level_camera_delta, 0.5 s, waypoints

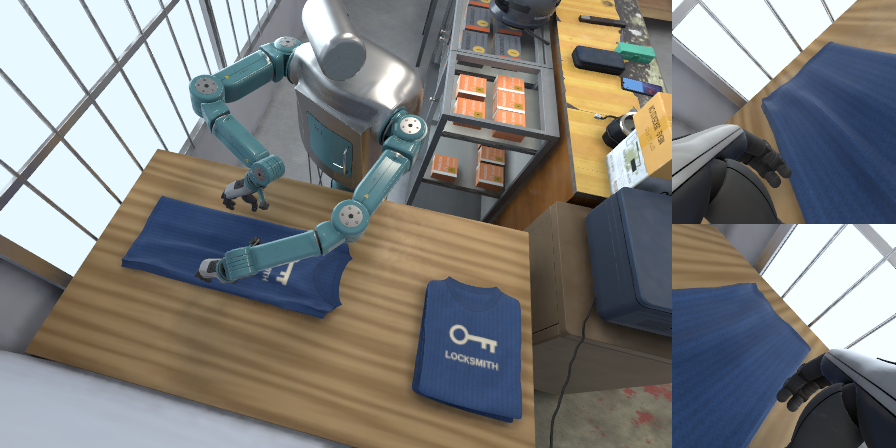R -258 953 589, 0 100 1, -99 0 14, 54, tips 15 12 124, 21 81 125, 4 82 125. L -292 974 358, 0 100 0, 98 0 -17, 54, tips 15 -12 124, 21 -81 125, 4 -82 125. Base. Camera 1045, 4 87 49, 100 -4 0

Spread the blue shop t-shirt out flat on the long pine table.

R517571486499511500501t500499500i500500500m501501501 L499549499500508500501t500500500i500500500m500500501 B500500500
